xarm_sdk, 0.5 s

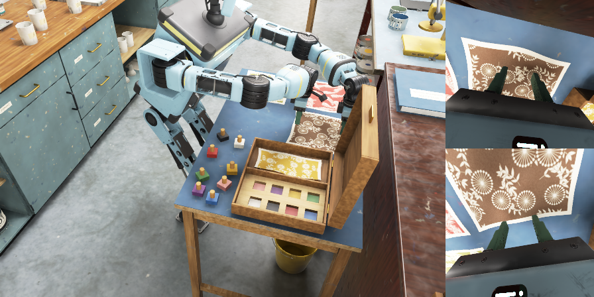R 478 95 51, -1 0 -100, 22 -98 -1, 50. L 665 128 50, -1 0 -100, 22 -98 0, 50. Base. Camera 834 -1132 996, -38 63 -67, 86 52 0
right.set_servo_cartesian([478.0, 95.2, 50.7, -179.7, 0.4, 12.8])
right.set_gripper_position(390)
left.set_servo_cartesian([664.8, 127.7, 50.1, -179.9, 0.5, 12.6])
left.set_gripper_position(389)
base.move(0.0, 0.0, 0.0)

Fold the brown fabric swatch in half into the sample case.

right.set_servo_cartesian([481.3, 96.6, 48.1, -179.9, 0.2, 12.8])
left.set_servo_cartesian([668.0, 128.0, 47.5, -180.2, 0.5, 12.6])
base.move(0.1, 0.0, 0.0)
